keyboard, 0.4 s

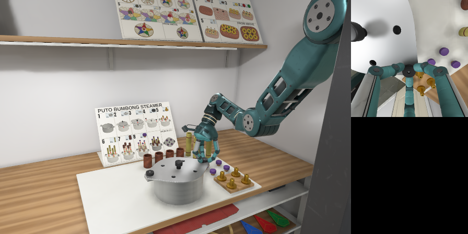R 132 446 905, 0 100 0, 77 0 64, 25, tips 0 -22 151, 16 10 151, -18 11 151. Base. Camera 573, 1 28 96, 100 -2 0

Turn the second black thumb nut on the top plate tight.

> f1 e49 x15 thumb 0 -5 3 index 5 2 4 middle -6 4 4
